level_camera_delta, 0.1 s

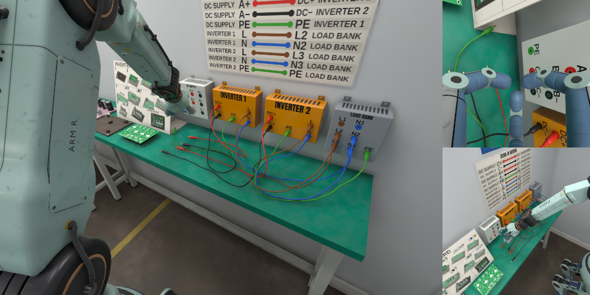R -182 356 779, -4 68 73, 86 -35 38, 16, tips 0 -16 133, 14 8 133, -14 8 132. Camera 519, -4 58 81, 100 6 0

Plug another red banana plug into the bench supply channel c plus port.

R516505499501477494501t500500500i500500500m500500500
